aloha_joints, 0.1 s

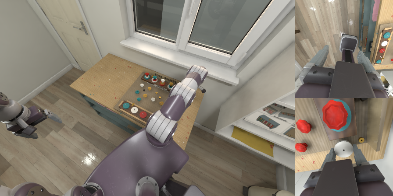R joints 80 76 5 58 1 40 -96, 156 -701 67, 1 0 -100, 28 -96 0, 57. L joints -2 13 2 109 0 55 2, 414 176 395, 0 0 -100, 0 -100 0, 94. Torso joints 805. Base. Head -43 57. Camera -8 -51 887, 40 -36 -84, -68 -73 0
[-0.029, 0.233, 0.042, 1.911, 0.001, 0.957, 0.029, 1.00, 1.391, 1.329, 0.092, 1.014, 0.015, 0.701, -1.683, 0.60, 0.805, 0.000, 0.000, 0.000, -0.745, 1.001]

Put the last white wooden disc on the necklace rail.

[-0.030, 0.233, 0.042, 1.911, 0.001, 0.958, 0.029, 1.00, 1.375, 1.182, 0.147, 1.170, 0.014, 0.637, -1.528, 0.53, 0.805, 0.000, 0.000, 0.000, -0.745, 1.000]
